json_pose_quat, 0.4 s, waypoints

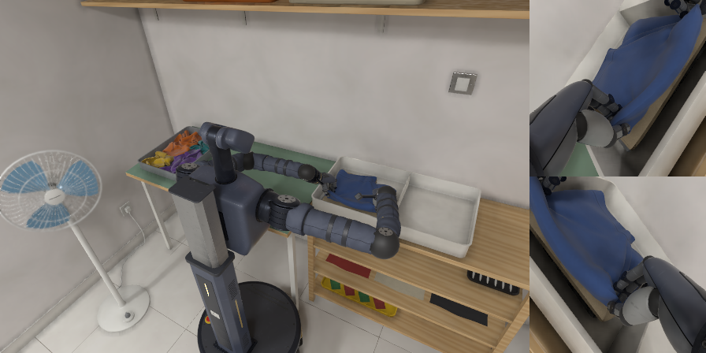R 507 -429 831, 14 -1 -99, 91 41 12, 2, tips 15 37 124, 21 54 125, 4 53 125, -13 48 122, -28 51 110. L 507 -203 830, 14 0 -99, -89 44 -13, 3, tips 19 -37 124, 21 -57 126, 4 -54 125, -13 -50 122, -28 -51 110. Base. Camera -640 -687 1880, 64 48 -60, 54 -84 -9
{"right": {"position": [0.507, -0.429, 0.831], "rotation": [0.061, 0.544, 0.836, 0.034], "gripper": 0.002, "thumb": [0.015, 0.037, 0.124], "index": [0.021, 0.054, 0.125], "middle": [0.004, 0.053, 0.125], "ring": [-0.013, 0.048, 0.122], "little": [-0.028, 0.051, 0.110]}, "left": {"position": [0.507, -0.203, 0.830], "rotation": [0.060, -0.529, 0.846, -0.038], "gripper": 0.003, "thumb": [0.019, -0.037, 0.124], "index": [0.021, -0.057, 0.126], "middle": [0.004, -0.054, 0.125], "ring": [-0.013, -0.050, 0.122], "little": [-0.028, -0.051, 0.110]}, "base": [0.000, 0.000, 0.000]}

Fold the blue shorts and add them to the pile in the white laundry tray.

{"right": {"position": [0.507, -0.429, 0.834], "rotation": [0.058, 0.544, 0.836, 0.038], "gripper": 0.033, "thumb": [0.015, 0.023, 0.124], "index": [0.021, 0.071, 0.125], "middle": [0.004, 0.071, 0.125], "ring": [-0.013, 0.071, 0.122], "little": [-0.028, 0.071, 0.109]}, "left": {"position": [0.506, -0.204, 0.832], "rotation": [0.060, -0.528, 0.846, -0.038], "gripper": 0.034, "thumb": [0.015, -0.021, 0.124], "index": [0.021, -0.072, 0.124], "middle": [0.004, -0.070, 0.125], "ring": [-0.013, -0.071, 0.122], "little": [-0.028, -0.070, 0.109]}}
